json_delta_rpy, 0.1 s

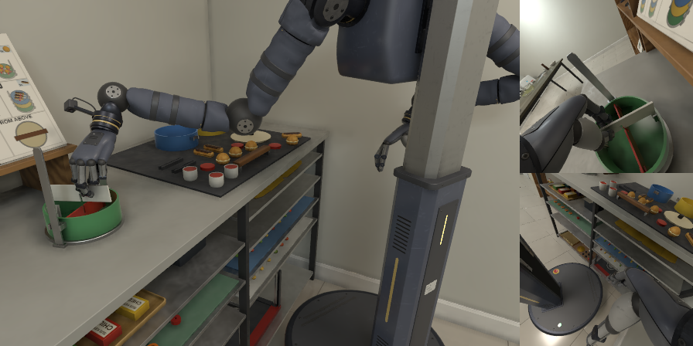R 119 -201 810, -38 7 -92, 63 74 -21, 96, tips 15 -12 123, 21 106 124, 4 106 125, -13 107 122, -28 104 102. L 268 708 892, 0 9 -100, 74 -67 -6, 0, tips 15 -38 124, 24 -53 125, 6 -54 125, -10 -41 59, -21 -40 53. Base. Camera -576 800 1253, 77 -51 -39, -55 -84 0

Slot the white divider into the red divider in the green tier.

{"left": {"position": {"x": 0.2, "y": -0.9, "z": -3.0}, "rotation": {"roll": -0.8, "pitch": -0.5, "yaw": 0.2}}}
